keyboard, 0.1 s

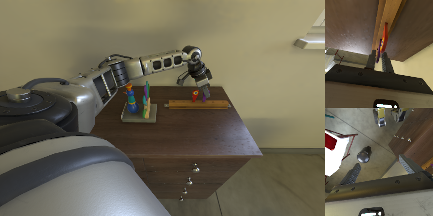R 308 94 -48, 0 100 0, -71 0 70, 110. L 212 365 484, 50 87 0, 0 0 100, 18. Base. Head 45 44. Camera 446, 0 69 72, 100 0 0

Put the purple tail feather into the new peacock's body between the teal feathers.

-
